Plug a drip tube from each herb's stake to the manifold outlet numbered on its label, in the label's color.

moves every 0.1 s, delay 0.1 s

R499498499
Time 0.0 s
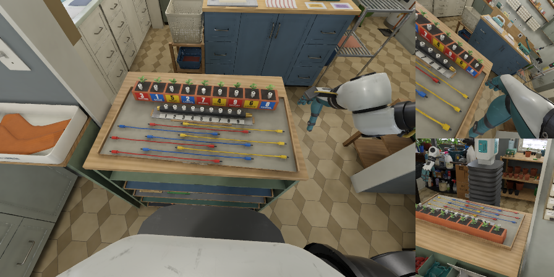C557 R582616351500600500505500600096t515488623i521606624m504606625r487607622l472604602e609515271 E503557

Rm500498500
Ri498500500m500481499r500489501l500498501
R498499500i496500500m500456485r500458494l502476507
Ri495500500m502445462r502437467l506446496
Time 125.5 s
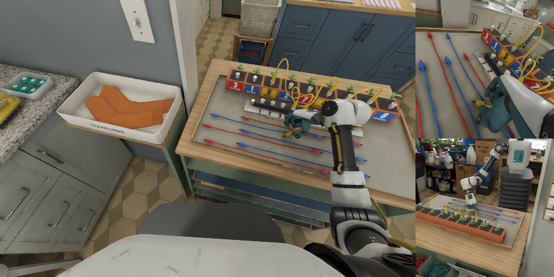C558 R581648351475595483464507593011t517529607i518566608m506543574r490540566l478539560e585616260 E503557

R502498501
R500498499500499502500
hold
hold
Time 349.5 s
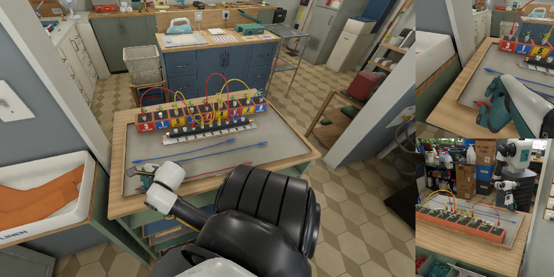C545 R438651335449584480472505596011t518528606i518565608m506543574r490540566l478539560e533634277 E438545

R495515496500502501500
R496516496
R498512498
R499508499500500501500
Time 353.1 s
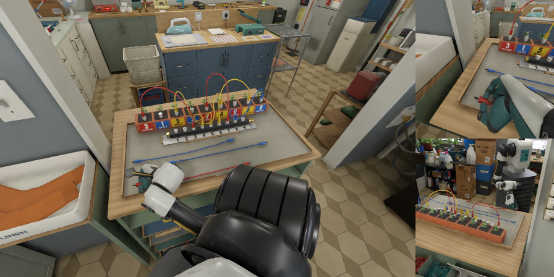C545 R436651334448583481473505596002t518534607i519557607m506545563r490543556l478541551e531635275 E438545

R503476512512492495500
R505476517517488493500
R506483519521486492500
R506485519523485492500
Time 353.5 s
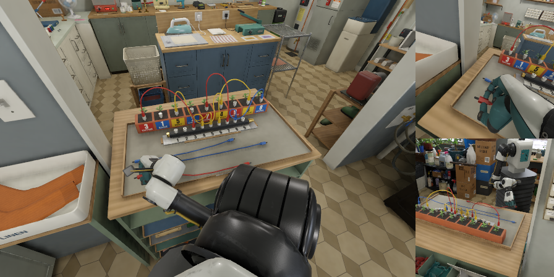C545 R438644339455589489463492593002t518534607i519557607m506545563r490543556l478541551e533634282 E438545

R506487518522484491500t501511494i502490495
R506488518522484491500t501514492i502488493
R506489518522485492500t501516490i501486491
R507489519522485492500t502518489i501484490
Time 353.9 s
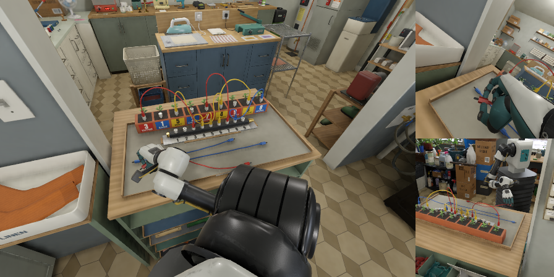C545 R442638350468594514437468571002t518534607i520557607m506545563r490543556l478541551e540630293 E438545

R507488520522485491500t503520488i504482489
R507488521521486492500t503522486i504481487
R507488521519487493500t502520487i504482488
R504492513512492496500t501516491i503486491m500500499r499501499l500501499
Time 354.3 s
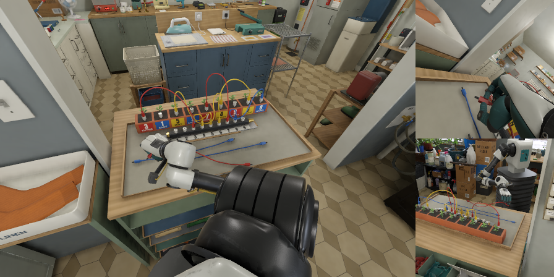C545 R446633360474589538420458543002t519534606i519557607m506545563r490543556l478541551e551619307 E438545

Rt501512494i502490494m500501498
R498498499t501510495i502491495
Rm501500500
Rm500499501l500500501
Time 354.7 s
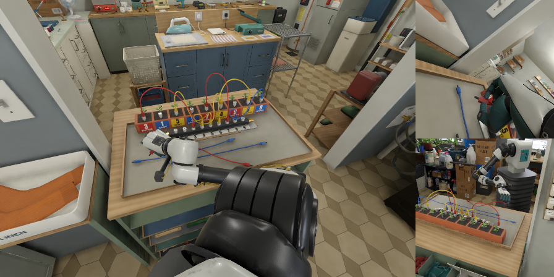C545 R446632363474587543417457536002t519534607i519557607m506546561r490544555l478542550e556612313 E438545

B500500499
B500500490
B499500475
B499500460
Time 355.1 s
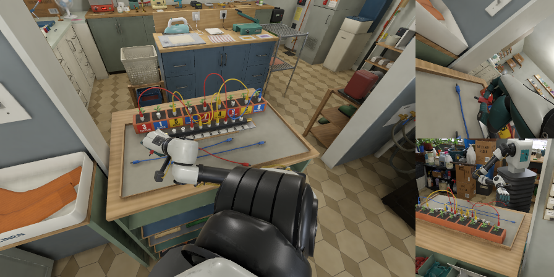C546 R447632363474587543417457536002t519534607i520557607m506545562r490544555l477542551e555612314 E438545

B499501448
B499501438
B498501433
B498500432
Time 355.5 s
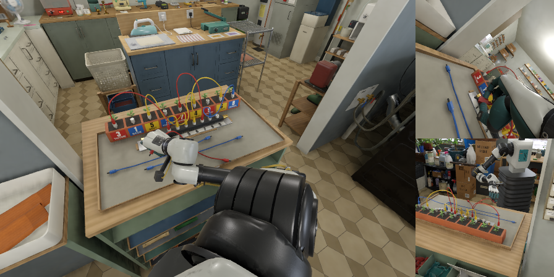C545 R446632363474587543417457536002t519534607i520557607m506545562r490544555l477542551e556612313 E438545

B498500436
B499501445
B499501456
B499500471
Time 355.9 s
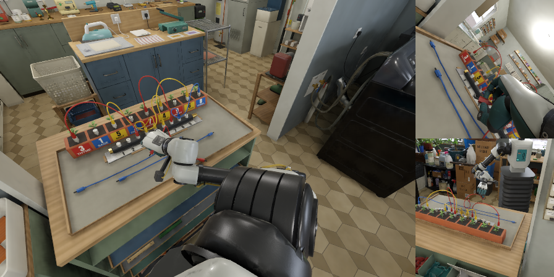C545 R446632363473587542417457536002t519534607i520557607m506545562r490544555l477542551e554612314 E438545

B500500486
hold
R498500500500500499500
hold
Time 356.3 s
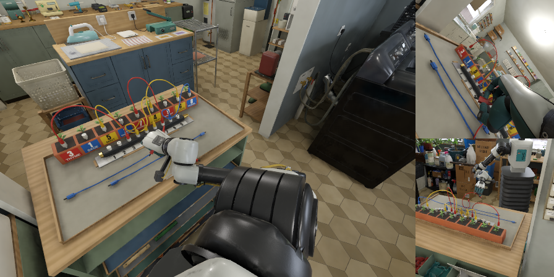C545 R446632363474587543417457536002t519534607i520557607m506545562r490544555l477542551e556612313 E438545

hold
hold
hold
hold
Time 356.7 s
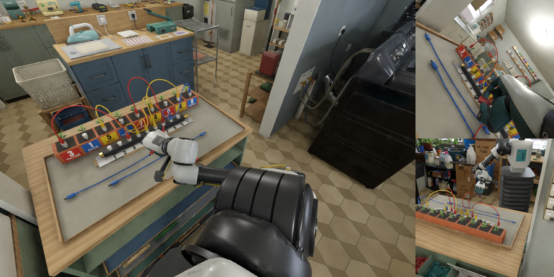C545 R446632363474587542417458536002t519534607i520557607m506545562r490544555l477542551e555612313 E438545

hold
hold
hold
hold
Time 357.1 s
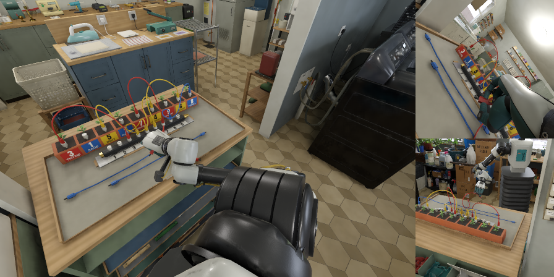C545 R446632363474587542417458536002t519534607i520557607m506545562r490544555l477542551e555612313 E438545

hold
hold
hold
hold
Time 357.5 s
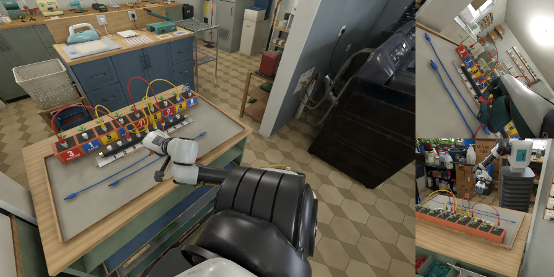C545 R446632363474587542417458536002t519534607i520557607m506545562r490544555l477542551e555612313 E438545

R495502497502492496500
R490505495503484492500
R488503493504481491500
R487500490504480492500t501513493i501489493r500500501
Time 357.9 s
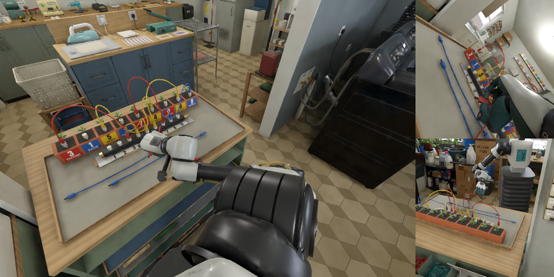C545 R444634361474587541410463522002t519534607i520557607m506545562r490544555l477542551e555611315 E438545

R487498488504480494500t502515492i502487492
R488498488505480495500t502517490i503485490
R490498489505481496500t502519489i504483489
R492498491504483497500t502521487i504482487
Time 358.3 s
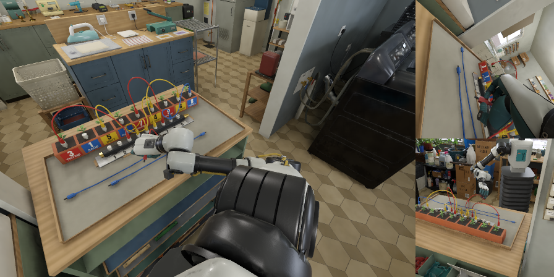C545 R439633357470587539405471491002t519534606i519556607m506545562r490543556l477542551e553608321 E438545

R492499491504482498500i504482488
R492499491505481498500t501516491i503486491r500500499l501500499
R493499492506482499500t501514492i503487492
R494499493505483499500t501517490i503485490l501500500
